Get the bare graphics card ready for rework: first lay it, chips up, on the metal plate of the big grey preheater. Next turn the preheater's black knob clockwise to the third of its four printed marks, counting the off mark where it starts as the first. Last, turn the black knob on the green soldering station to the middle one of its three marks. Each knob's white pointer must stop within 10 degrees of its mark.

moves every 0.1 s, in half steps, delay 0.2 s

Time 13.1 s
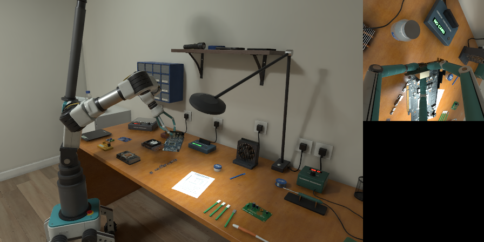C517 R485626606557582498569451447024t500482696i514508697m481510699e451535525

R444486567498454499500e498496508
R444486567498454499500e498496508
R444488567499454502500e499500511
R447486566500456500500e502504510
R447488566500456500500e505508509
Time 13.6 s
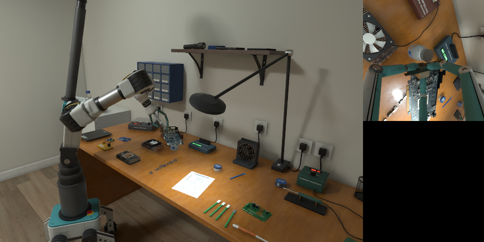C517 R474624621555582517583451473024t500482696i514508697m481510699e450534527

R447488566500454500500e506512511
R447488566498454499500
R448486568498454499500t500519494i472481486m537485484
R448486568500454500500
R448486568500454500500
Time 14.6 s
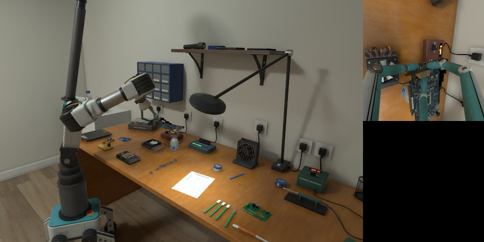C517 R452620650533582546583451527024t500481697i515506698m483510698e453539534

R473492534501478498500
R481494526501484498500i470484485m534483484
R488494516501490498500
hold
hold
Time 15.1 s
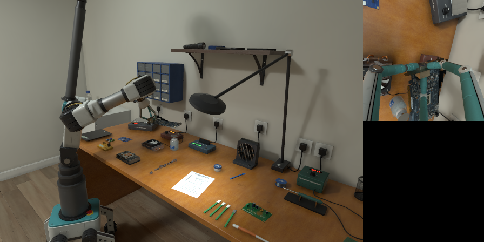C517 R447619657526582551577451540024t500481697i515507698m483510699e453542537

hold
B500500501
B496507509
R496498500499500497500 B488519524
B479533539
B472543551
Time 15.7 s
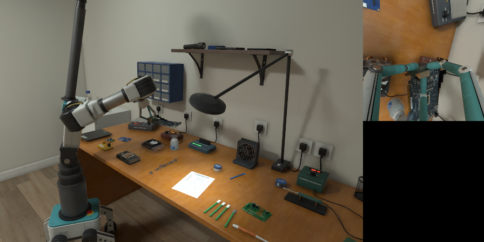C517 R445619660524582552577451542024t500481697i515507698m482510699e451542543

R491498514 B469548558
B469548560
B471542555
Ri469484485m534482484 B477533544
B485521529
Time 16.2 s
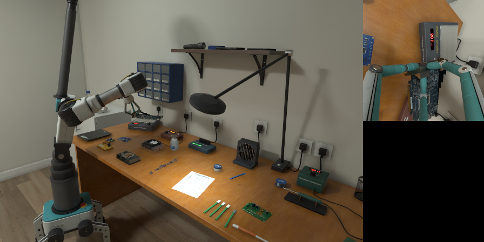C517 R405619695515582555567451555024t500481697i515507698m482510699e434541579

B493509513
hold
hold
hold
hold
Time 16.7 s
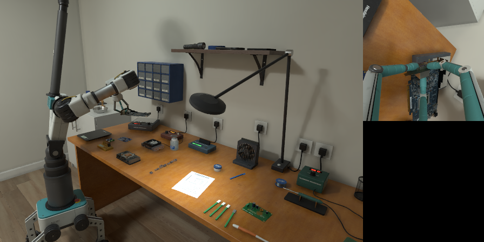C517 R384619707510582556562451561024t500481697i514507698m482510699e425542592

hold
hold
hold
hold
hold
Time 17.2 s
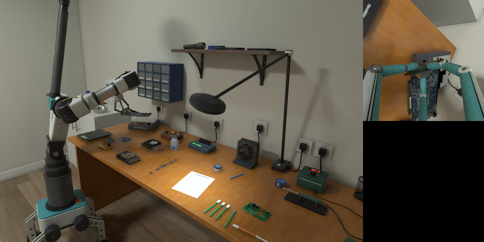C517 R384619707510582556562451561024t500481697i514507698m482509699e424542594

R501504512
R505512527
R511526547
R517534563501502498500
R523542577502502496500
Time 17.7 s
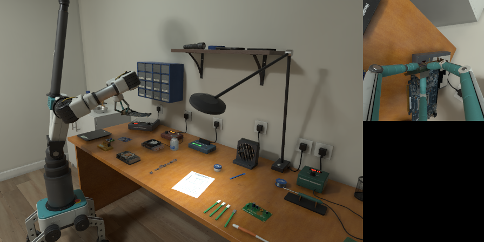C517 R384620710510582556562451561024t500481697i514507698m482509699e424544597

R525548587
R527552592502502496500
R526552592500502496500
R525548587t500519494m536483483
R522542581
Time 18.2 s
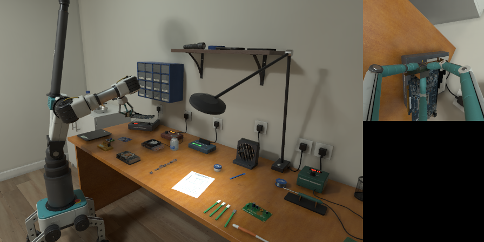C517 R390630726511582556563450560024t500481697i514507698m482509699e420553610

R519536573
R514532564
R511526556
R508522548
R506520538
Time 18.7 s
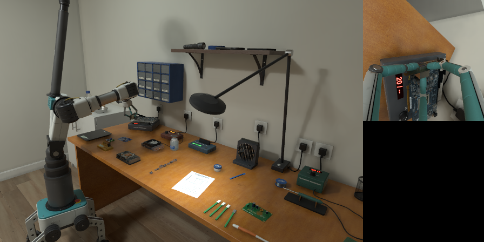C517 R394639742512582556562450560024t500481697i514507698m482510699e415563620

R504518529
R502514519
R501508512
R499502506502500496500
R496500503
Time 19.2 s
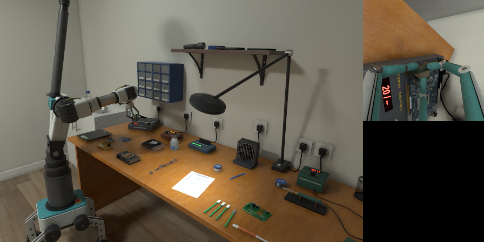C517 R396644749513582556562450560024t500481697i514507698m482510699e412568625

hold
hold
R497500501500500500500t500514496i476488489m527487489
Rt500505499i492496497m510496497
Rt500499500i501500500m499500500
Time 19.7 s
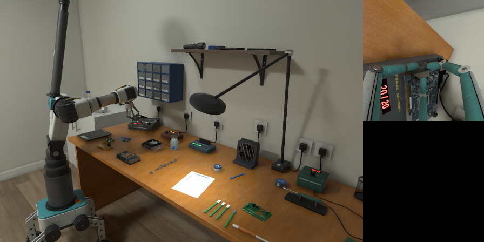C517 R396644750513582556562449559024t500481697i514507698m482509699e412568625

Rt500498500i501501500m499501500
Rt500498500i502501500m499501500
Rt500497500i502501500m499501500
Rt500495500i504502500m497501499
Ri504502500
Rt500499500i504501501m499501500
Ri503502501m499501501
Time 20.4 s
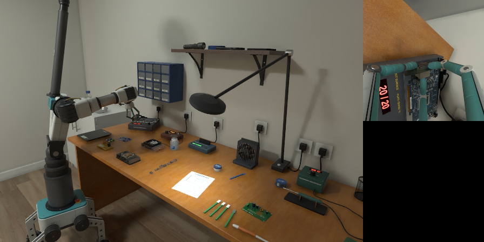C517 R396644750513582556562449559034t500476697i518509697m478512699e412568625

R496496498t500498502i505504501m498502501
R495488491t500496502i504504501
R492476483t500495502i505504501m497503500
R488458468t500496501m497502500
R485444457499502502500t500497500i503502500e516456470
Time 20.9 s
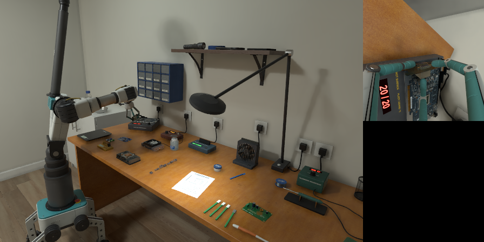C517 R396643749513582556562449559045t500471699i525514699m475514699e412567624

R490440451502512505500t500497500m498501500
R493446453504524511500
R502464463504534515500
R507482475504540520500
R512492484506542520500
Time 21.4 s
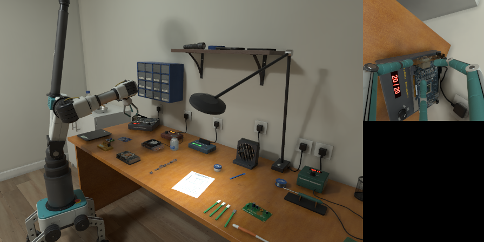C517 R395633740515581556570451551052t500467699i528516699m472516699e415557618

R515498487506542520500
R515498487506542520500
R515498487506542520500t500501500i499500500m501500500
R515500487506544520500t500505499i494497499m506497499
R517498488506544520500t500501500i500500501m501500500
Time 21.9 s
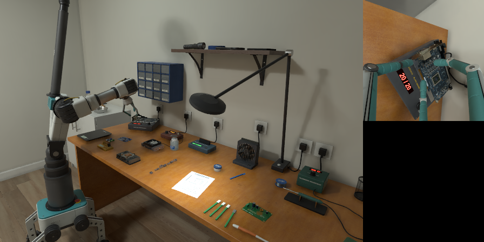C517 R398632737520582554589462525052t500467699i528516699m472516699e416555616

R517498488507544519500i501500500
R517498488507544519500m498501501
R514498489506542520500
R514498489506542520500
R514498489506542520500e499500502
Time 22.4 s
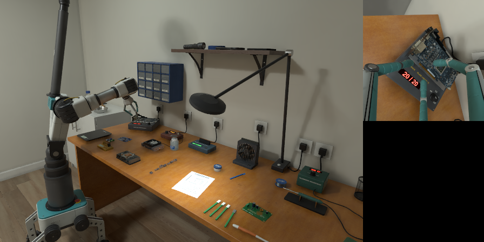C517 R403632734524582551597475494050t500468699i527515699m473516700e416554615

R517498488506544520500m501499499e496496503
R517498488504544520500t500505499i495497499m506496498
R517500488504544520500t500501500i499500500m501500500
R515500487507542519500m499501501
R514500489507542519500t500499501
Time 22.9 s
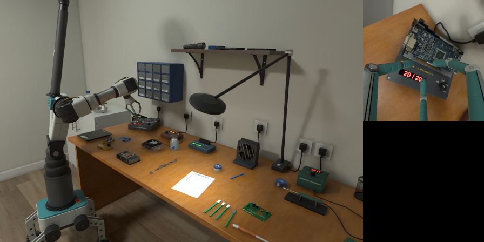C517 R407632731527584546593490464043t500471699i524514699m476514699e416553615

R517498488507542519500m499500500
R516498490505542518500
R511498492504530515500
hold
hold
